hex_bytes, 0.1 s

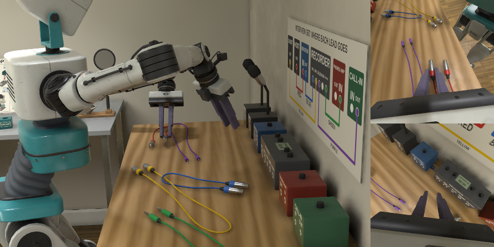R 124 445 1553, 39 88 27, 57 0 -82, 30. L -97 556 1828, -4 81 -59, -100 0 7, 19. Base. Camera 598, -1 27 96, 100 4 0

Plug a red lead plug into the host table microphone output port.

800800800800800800C4083E75976F8917F873CFF9800800800
